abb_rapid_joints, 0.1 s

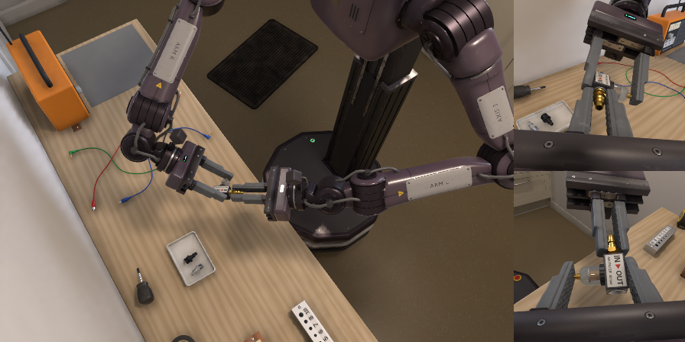R joints 78 -5 -120 31 -22 82 -153, 523 125 174, -56 73 -40, 69 67 26, 54. L joints -15 49 -12 115 -18 3 -144, 509 160 182, 72 -64 -25, -67 -74 -4, 13. Torso joints 857. Camera 709 526 1088, -26 -38 -89, -83 56 1
T_ROB_R: MoveAbsJ [78.3,-5.0,-120.4,30.6,-21.7,82.3,-152.6], vmax, fine, tool0;
T_ROB_R: g_MoveTo 54.2;
T_ROB_L: MoveAbsJ [-14.7,49.1,-11.5,114.7,-17.5,3.3,-143.5], vmax, fine, tool0;
T_ROB_L: g_MoveTo 13.4;
Set_torso [857.1];

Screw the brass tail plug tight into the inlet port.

T_ROB_R: MoveAbsJ [78.3,-5.4,-120.8,30.2,-21.8,82.8,-152.1], vmax, fine, tool0;
T_ROB_R: g_MoveTo 44.6;
T_ROB_L: MoveAbsJ [-14.9,49.1,-11.7,114.9,-16.9,3.2,-144.7], vmax, fine, tool0;
T_ROB_L: g_MoveTo 36.4;
